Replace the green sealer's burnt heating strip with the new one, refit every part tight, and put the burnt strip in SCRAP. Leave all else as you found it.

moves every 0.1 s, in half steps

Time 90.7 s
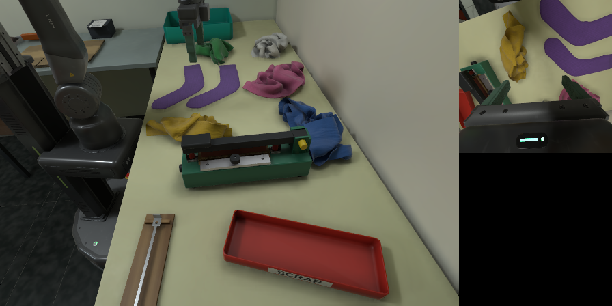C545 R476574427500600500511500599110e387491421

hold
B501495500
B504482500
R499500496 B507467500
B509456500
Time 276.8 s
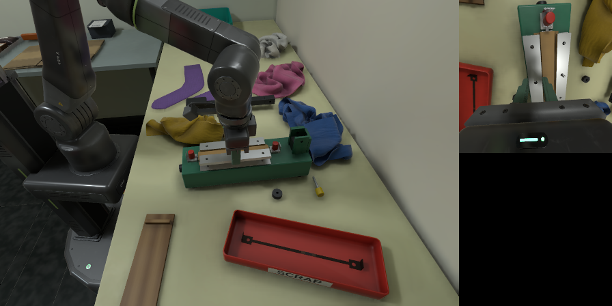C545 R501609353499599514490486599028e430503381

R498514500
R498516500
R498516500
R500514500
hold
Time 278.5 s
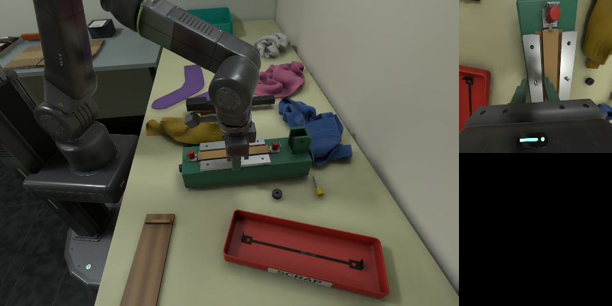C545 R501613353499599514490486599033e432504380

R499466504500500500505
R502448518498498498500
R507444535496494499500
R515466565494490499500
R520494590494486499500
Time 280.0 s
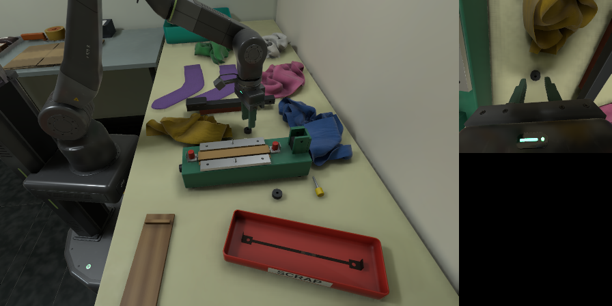C545 R513623403500600499464501593038e439508405

R498520498
hold
hold
R498498500
R498500500
R498512500
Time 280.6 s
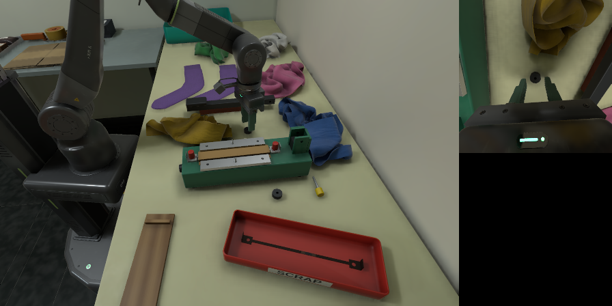C545 R513625403500600500464500593038e440509405

R498524498
R498528498
R498526500
R498514500
hold
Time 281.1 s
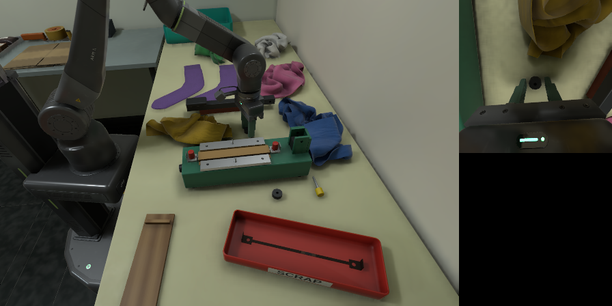C545 R513631403500600500464500593038e443511406

hold
R500498500500500500462
hold
hold
hold
hold
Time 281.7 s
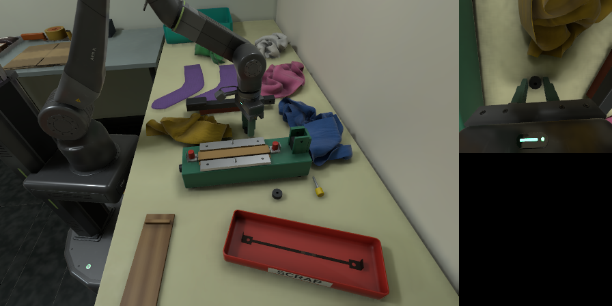C545 R513631403500600500464500593024e443511406

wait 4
R498500498
hold
hold
R498484498
R498464498
R497436496500498500500
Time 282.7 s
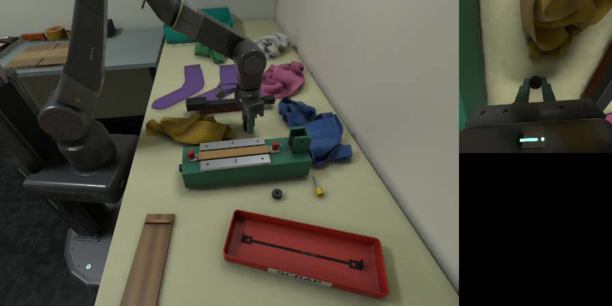C545 R513627403500600500464500593023e441509405

R497416492500494500500
R491410481500484500500
R486416468500472500500
R477434445500454500500
R468452426500436500500
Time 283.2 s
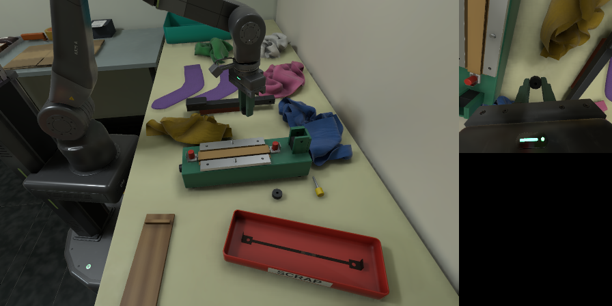C545 R510606396501600500444500583023e429502400

R462472410500424500500
R459486404500420500500
R464498414498426500500
R471510429498438500500
R480522458498462500500
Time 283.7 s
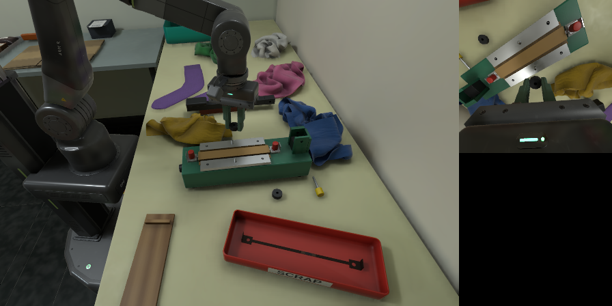C545 R501603373500600500404500530023e423499392

R490528483500484500500
R497518496
hold
R498500500
hold
hold
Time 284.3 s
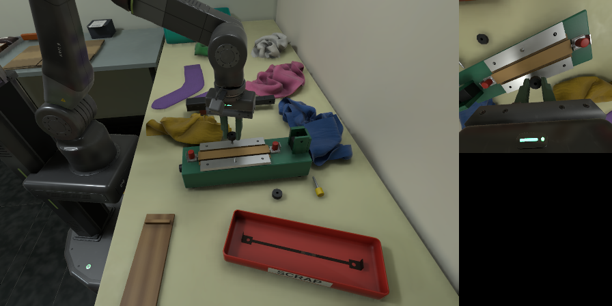C545 R500607370500600501403500523023e424500391

hold
R498502500
R498506500
R498508500
R498510500
R498512500
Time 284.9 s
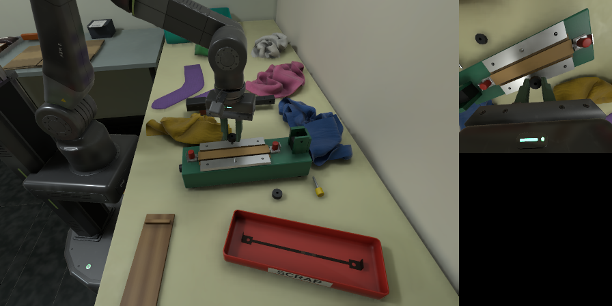C545 R500609370500600501403500523023e425500391

R498514500
R500506500
hold
hold
R500500500498548500500
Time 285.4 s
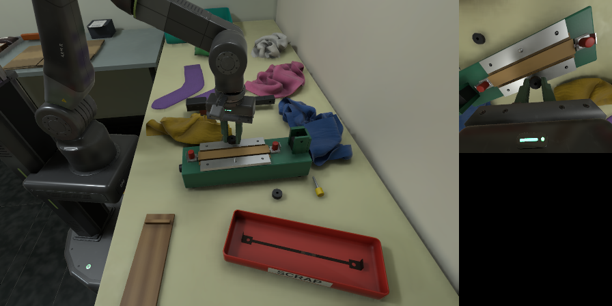C545 R500611371500600501403500523023e426500391

R500500500498596500500
R498500500500612500500
R498500500500614500500
R498500500500616500500
R498500500500616500500
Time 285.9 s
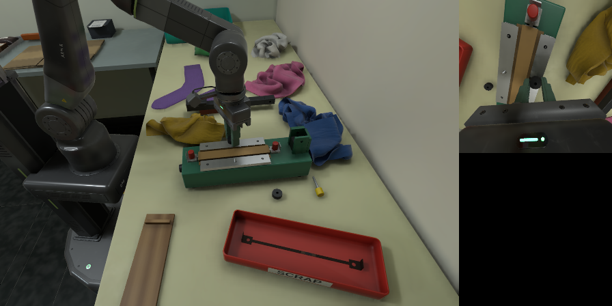C545 R500611370500600500466500594023e426500391

R498500500500616500500
R496500501500614500500
R496500503500614500500
R496500503500616500500
R496500503500616500500
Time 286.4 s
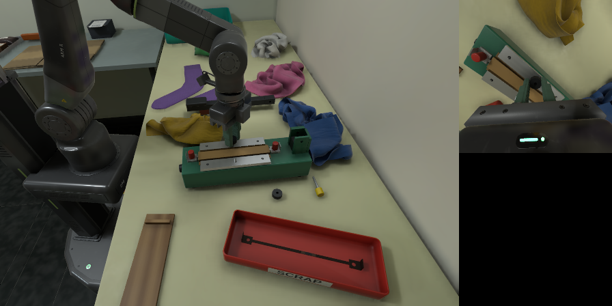C545 R500611370500600500567500574023e426500391

R499500504500616500500
R499500504500616500500
R499500504500614500500
R499500504500614500500
R501500504500616500500
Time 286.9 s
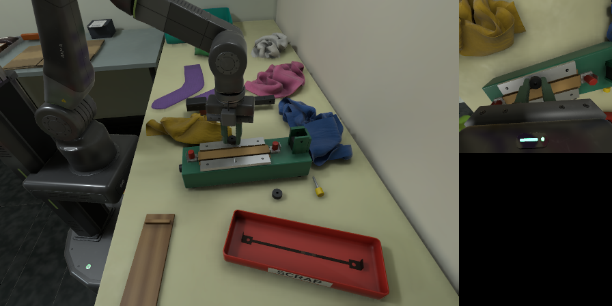C545 R500611370500600500597500475023e426500391

R501500504500616500500
R501500504500614500500
R501500504500614500500
R503500504500608500500
R503500504500568500500
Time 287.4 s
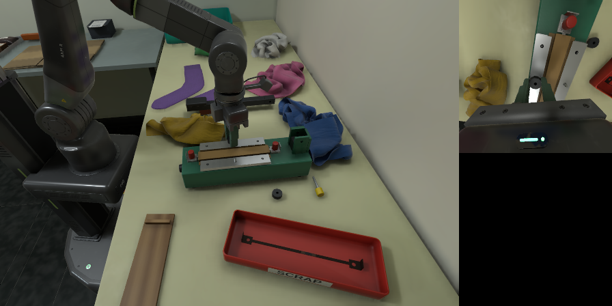C545 R500611370500600500526500403023e426501391

R503500504500524500500
hold
hold
R502500502500500500511
hold
hold
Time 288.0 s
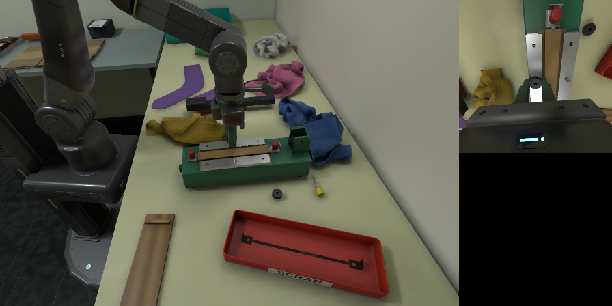C545 R500611370499600500514500401023e426501391

hold
hold
hold
R500500502500490500500
R498498500502452500500
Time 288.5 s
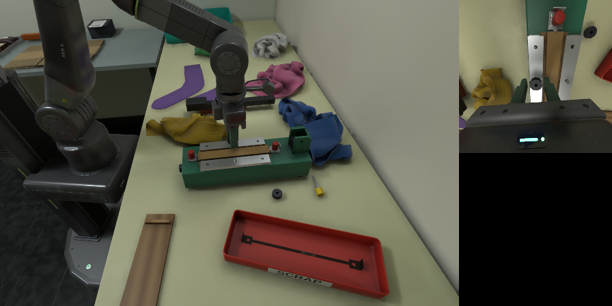C545 R500611371499600500522500402034e427501391

R498498498502410500500
R498498498500392500500
R498498498500388498500
R498498500500388500500
R498498500500388500500
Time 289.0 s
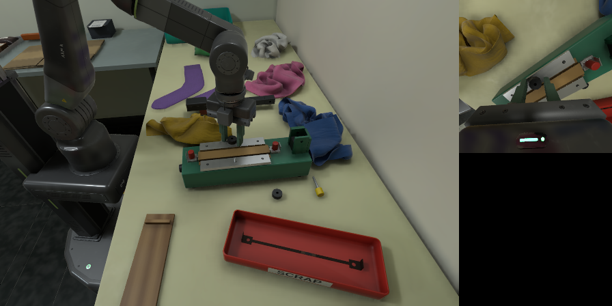C545 R500611370500600500594500467034e426501391

R498500500500388500500
R498500500500388500500
R498498500500386500500
R498498500500386500500
R498498500500388500500
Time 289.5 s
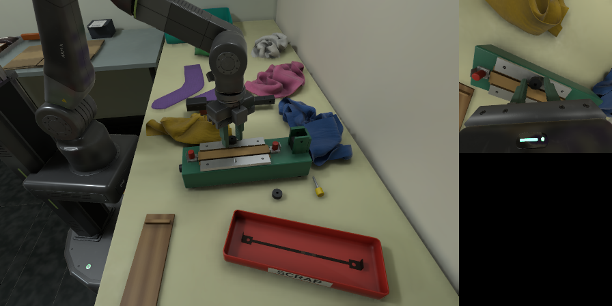C545 R500611370500600500581500558034e426500391

R498498500500388500500
R498498500500388500500
R498500500500388500500
R498500500500388500500
R498498500500388500500
